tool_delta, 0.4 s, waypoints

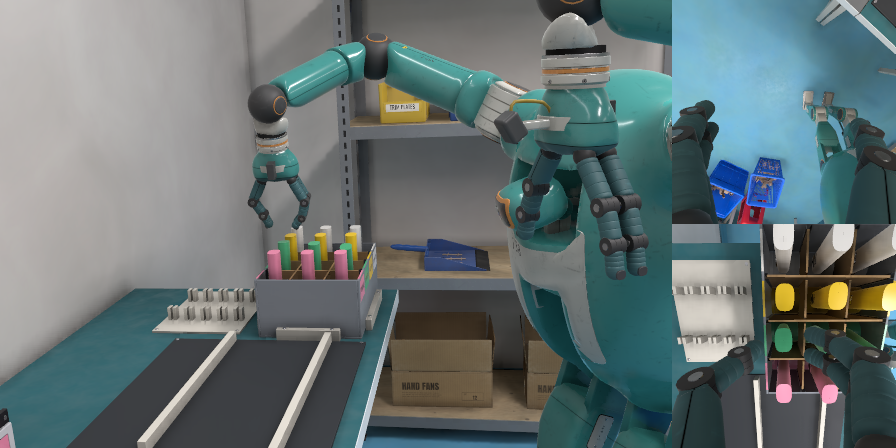R -122 301 1357, 4 98 18, 99 -1 -12, 39, tips 0 -28 145, 12 28 147, -12 27 147. L 217 182 655, 0 100 0, -34 0 94, 126, tips 0 75 145, 12 -74 147, -12 -74 147. Base. Camera 497, -1 23 97, 100 5 0

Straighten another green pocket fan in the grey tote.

R486499549501499500501t500500500i500500500m500501500 L499500499500500500500 B500500500
